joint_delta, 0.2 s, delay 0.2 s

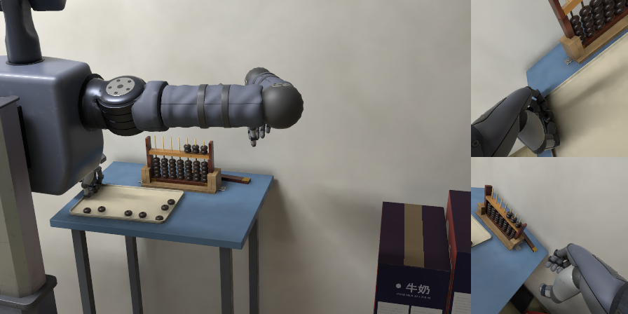R joints 112 84 -118 113 -99 47 -166, 496 -380 1077, 0 0 -100, 95 30 0, 33, tips 15 23 125, 21 71 125, 4 71 126, -12 72 122, -28 73 109. L joints 57 41 -100 112 14 -71 95, 464 138 849, 0 0 -100, -100 -6 0, 15, tips 17 -26 106, 18 -68 107, 6 -43 74, -10 -41 65, -22 -39 59. Torso joints 798. Camera -1049 -842 1707, 87 29 -39, 31 -95 -2

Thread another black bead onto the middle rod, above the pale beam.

R500498500498501500500499t500500500i500500500m500500500r500500500l500500500 L499499499497501502500493t501495501i501506501m500500500r500500500l500500500
